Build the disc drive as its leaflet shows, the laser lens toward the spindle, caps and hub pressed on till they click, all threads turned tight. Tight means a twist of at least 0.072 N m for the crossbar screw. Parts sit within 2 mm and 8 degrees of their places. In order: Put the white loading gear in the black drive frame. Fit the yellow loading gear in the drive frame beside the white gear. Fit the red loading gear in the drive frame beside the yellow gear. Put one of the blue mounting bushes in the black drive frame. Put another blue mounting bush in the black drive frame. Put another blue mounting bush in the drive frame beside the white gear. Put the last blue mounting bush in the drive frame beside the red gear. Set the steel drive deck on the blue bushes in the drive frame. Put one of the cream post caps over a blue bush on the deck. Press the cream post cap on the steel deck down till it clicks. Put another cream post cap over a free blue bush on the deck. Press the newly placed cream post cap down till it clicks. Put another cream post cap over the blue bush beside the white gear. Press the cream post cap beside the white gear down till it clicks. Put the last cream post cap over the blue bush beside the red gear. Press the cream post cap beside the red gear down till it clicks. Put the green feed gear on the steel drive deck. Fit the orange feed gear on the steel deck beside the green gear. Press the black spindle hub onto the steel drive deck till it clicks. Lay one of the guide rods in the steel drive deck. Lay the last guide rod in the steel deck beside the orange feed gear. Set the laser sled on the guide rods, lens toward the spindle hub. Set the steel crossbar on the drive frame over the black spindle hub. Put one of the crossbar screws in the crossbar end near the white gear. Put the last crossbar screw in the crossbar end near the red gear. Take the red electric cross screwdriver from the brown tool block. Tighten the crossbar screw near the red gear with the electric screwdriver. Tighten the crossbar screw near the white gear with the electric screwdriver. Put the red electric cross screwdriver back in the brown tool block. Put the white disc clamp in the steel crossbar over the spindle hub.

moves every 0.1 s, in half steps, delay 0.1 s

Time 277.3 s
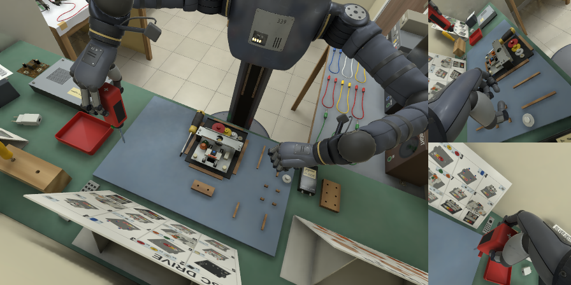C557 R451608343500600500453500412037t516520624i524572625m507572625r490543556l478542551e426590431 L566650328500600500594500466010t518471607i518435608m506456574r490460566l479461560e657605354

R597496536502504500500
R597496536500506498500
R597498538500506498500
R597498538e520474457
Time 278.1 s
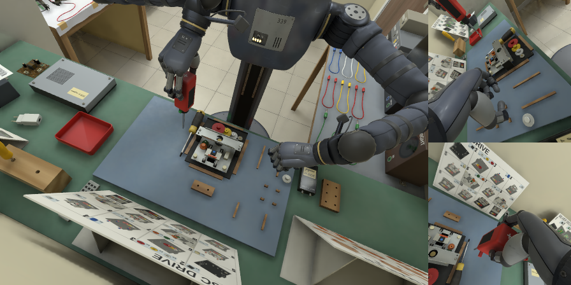C557 R493609359500600500447500415037t516520624i524572625m507572625r490543556l478542551e434578416 L566650328500600500594500466010t518471607i518435608m506456574r490460566l479461560e657605354

R557518524e531448480
R531524512e516478487
R511516506
hold
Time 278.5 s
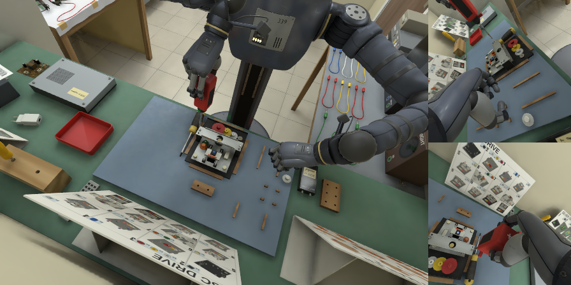C557 R504613363500600501446501416037t516520624i524572625m507572625r490543556l478542551e441567411 L566650328500600500594500466010t518471607i518435608m506456574r490460566l479461560e657605354

hold
hold
R500498500
hold
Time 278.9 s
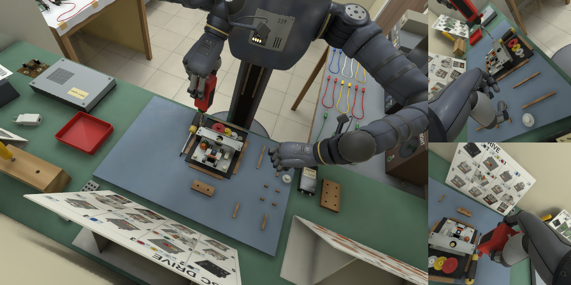C557 R504613363500600501446501416037t516520624i524572625m507572625r490543556l478542551e441567410 L566650328500600500594500466010t518471607i518435608m506456574r490460566l479461560e657605354

R498500498500500498500
R494502499499500494500
R492504500499500494500
R494504501
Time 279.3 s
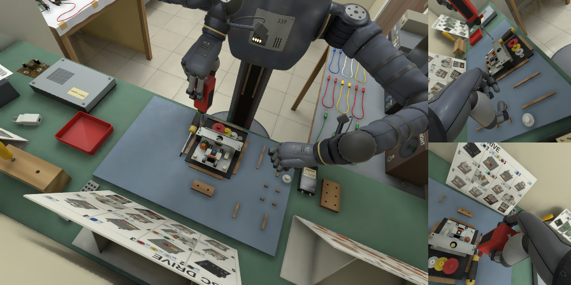C557 R503614363503600501446502416037t516520624i524572625m507572625r490543556l478542551e440568411 L566650328500600500594500466010t518471607i518435608m506456574r490460566l479461560e657605354

R498504500
R502506500
R502504500
hold
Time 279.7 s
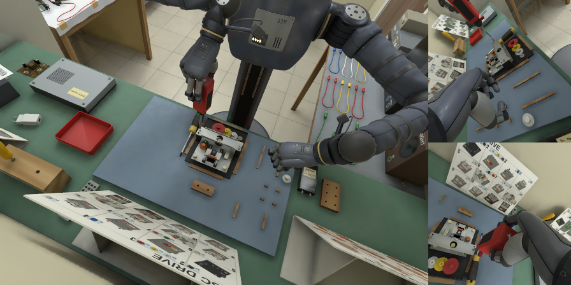C557 R503616363503600501446502416037t516520624i524572625m507572625r490543556l478542551e439570412 L566650328500600500594500466010t518471607i518435608m506456574r490460566l479461560e657605354

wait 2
Rt502521495i498490498m499491497r500500501
R500502502t503536488i498482495m499483494l500500501
R500508502t505547479i497475492m499477491
R500510500t505547479
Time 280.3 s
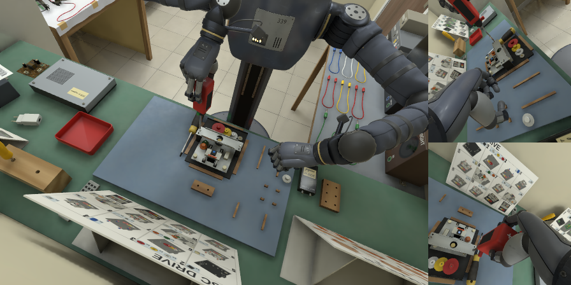C557 R503616363503600500446502416037t516521624i523572625m506572625r490543556l478542551e439570412 L566650328500600500594500466010t518471607i518435608m506456574r490460566l479461560e657605354

R500512500t505547478i497473491m499476490
R500512500502502500500l500500499
R500510500m498475490r499500499
hold
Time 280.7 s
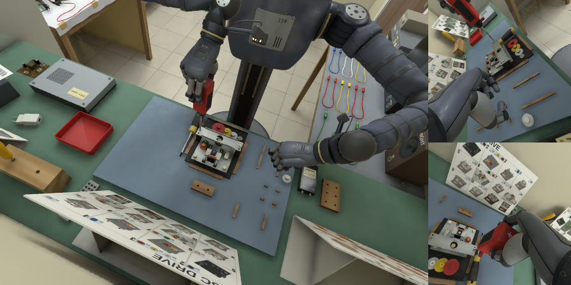C557 R503616363504600500445502416035t516522624i524572625m508572625r490543557l478542552e439570412 L566650329500600500594500466010t518471607i518435608m506456574r490460566l479461560e657604354

hold
hold
hold
hold
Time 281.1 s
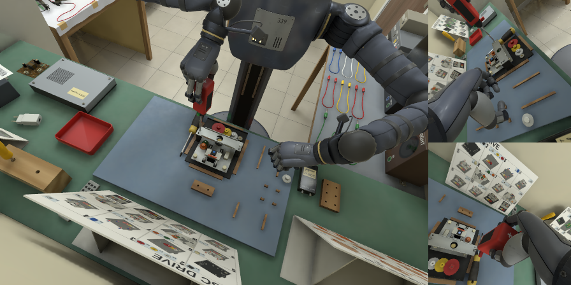C557 R503616363504600500445502416035t516522624i523572625m507572625r489543556l478542551e439570412 L566650328500600500594500466010t518471607i518435608m506456574r490460566l479461560e657605354

hold
hold
hold
hold
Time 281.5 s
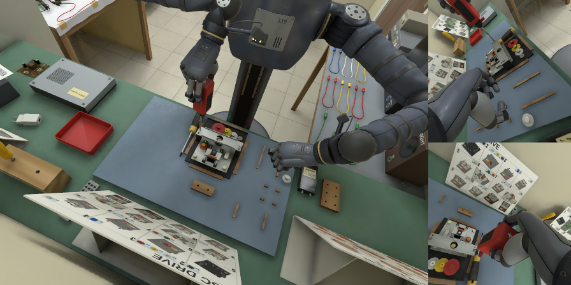C557 R503616363504600500445502416035t516522624i523572625m507572625r489543556l478542551e439570411 L566650328500600500594500466010t518471607i518435608m506456574r490460566l479461560e657605354

R500510502
hold
hold
R498510502502502500500
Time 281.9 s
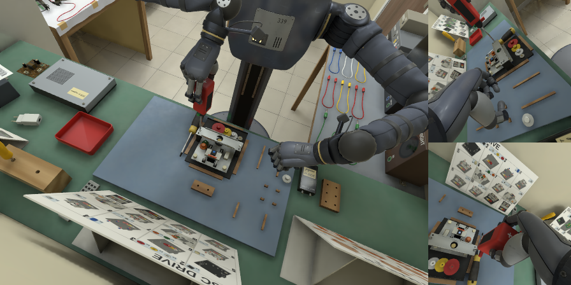C557 R503617363504600500445502416035t516522624i523572625m507572625r489543556l478542551e439571411 L566650328500600500594500466010t518471607i518435608m506456574r490460566l479461560e657605354

hold
hold
hold
hold
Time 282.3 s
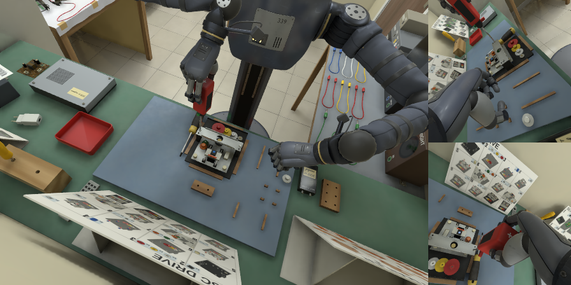C557 R503617363504600500444502417035t516522624i523572625m507572625r489543556l478542551e439571411 L566650328500600500594500466010t518471607i518435608m506456574r490460566l479461560e657605354

hold
R500510500
hold
hold
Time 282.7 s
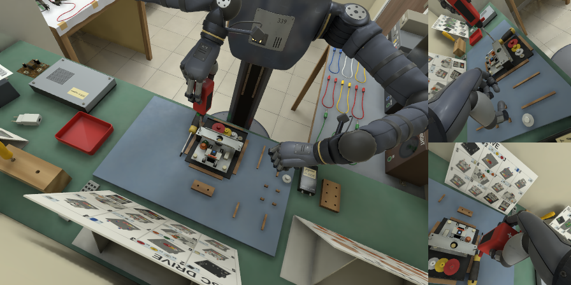C557 R503617363504600500444502417035t516522624i523572625m507572625r489543556l478542551e439571411 L566650328500600500594500466010t518471607i518435608m506456574r490460566l479461560e657605354

hold
hold
hold
hold
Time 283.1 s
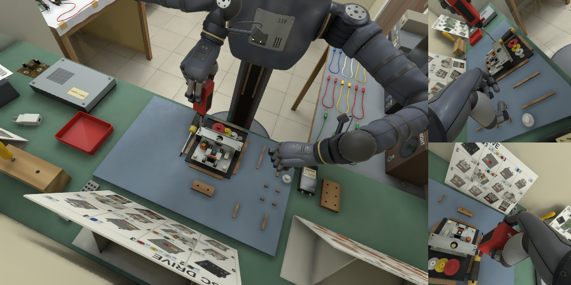C557 R503617363504600500444502417035t516522624i523572625m507572625r489543556l478542551e439571411 L566650328500600500594500466010t518471607i518435608m506456574r490460566l479461560e657605354

hold
R500510502
Rt504547478
hold
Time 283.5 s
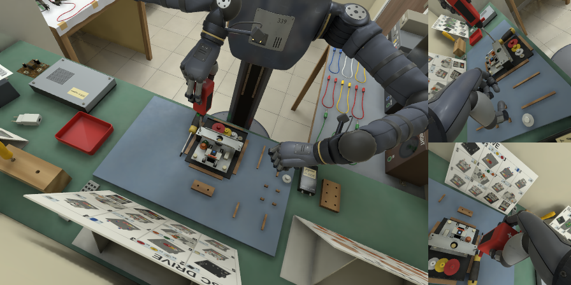C557 R503617363504600500444502417035t516522624i523572625m507572625r489543556l478542551e439571411 L566650328500600500594500466010t518471607i518435608m506456574r490460566l479461560e657605354

hold
R498510500502502500500
hold
hold
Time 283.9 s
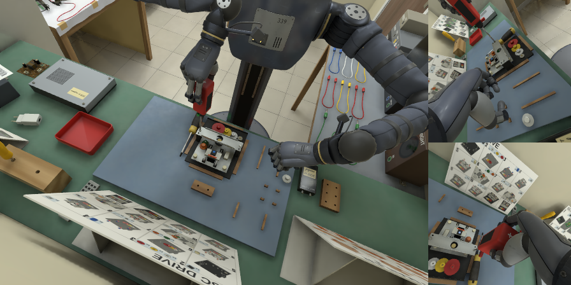C557 R503617363504600500444502417035t515522624i523572625m507572625r489543556l478542551e439571411 L566650328500600500594500466010t518471607i518435608m506456574r490460566l479461560e657605354

R500508502
hold
hold
R498508502500502502500
